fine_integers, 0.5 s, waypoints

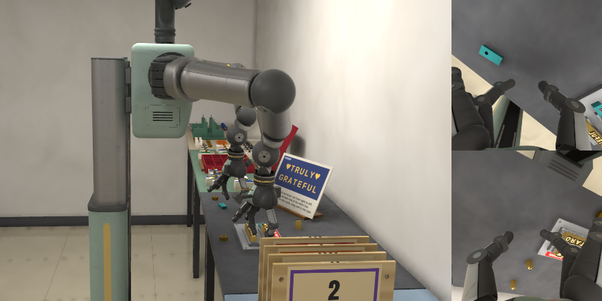R 327 -239 91, -1 5 -100, -44 90 5, 45, tips 0 -32 145, 23 102 129, 0 31 147, -23 101 130. L 307 225 65, -2 5 -100, 67 -74 -5, 39, tips 0 29 145, 23 -102 129, 0 -28 147, -23 -100 132. Base. Camera 52 -1687 611, 11 98 -19, 99 -11 2
32675,-23941,9112,7024,-30568,-749,4546,0,-3236,14515,2303,10237,12939,0,3079,14663,-2303,10128,13044,30696,22460,6522,-28790,-11130,37,3932,0,2946,14502,2303,-10215,12934,0,-2757,14673,-2303,-9972,13173,0,0,0

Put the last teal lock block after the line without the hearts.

32690,-23922,9162,7027,-30572,-741,4492,0,-3250,14508,2303,10251,12972,0,3137,14654,-2303,10291,12937,27742,30236,5122,-20920,-22879,629,3925,0,2876,14483,2303,-10244,12908,0,-2715,14647,-2303,-10353,12807,-39,41,0
